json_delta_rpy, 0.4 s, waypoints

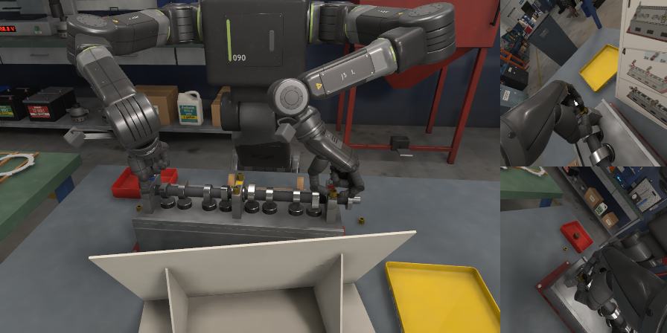R 470 -185 162, 0 2 -100, -94 -35 -1, 9, tips 18 30 107, 17 64 108, 6 43 74, -10 41 66, -21 39 60. L 467 206 160, 1 -1 -100, -17 -99 0, 9, tips 17 -30 107, 18 -65 108, 6 -44 74, -10 -40 66, -22 -39 59. Base. Camera 1079 128 582, -86 -13 -50, -13 99 -2

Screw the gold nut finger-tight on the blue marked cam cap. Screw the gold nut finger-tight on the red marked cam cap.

{"right": {"position": {"x": 0.2, "y": -2.0, "z": 0.4}, "rotation": {"roll": -0.7, "pitch": 0.2, "yaw": 10.2}, "thumb": {"thumb_x": -0.1, "thumb_y": -0.1, "thumb_z": 0.0}, "index": {"index_x": -0.1, "index_y": -0.3, "index_z": -0.1}, "middle": {"middle_x": 0.5, "middle_y": -0.1, "middle_z": 0.3}, "ring": {"ring_x": -0.1, "ring_y": 0.2, "ring_z": -0.6}, "little": {"little_x": 0.9, "little_y": 0.2, "little_z": -0.5}}, "left": {"position": {"x": -0.5, "y": -1.4, "z": 1.3}, "rotation": {"roll": 0.5, "pitch": 0.3, "yaw": 10.2}, "thumb": {"thumb_x": 0.0, "thumb_y": -0.1, "thumb_z": 0.0}, "index": {"index_x": 0.0, "index_y": -0.5, "index_z": -0.1}, "middle": {"middle_x": 0.0, "middle_y": 0.1, "middle_z": -0.4}, "ring": {"ring_x": 0.0, "ring_y": 0.2, "ring_z": -0.4}, "little": {"little_x": 0.1, "little_y": -0.1, "little_z": 0.0}}, "base": {"forward": 0.1, "left": -0.1, "turn_left": 0.0}}
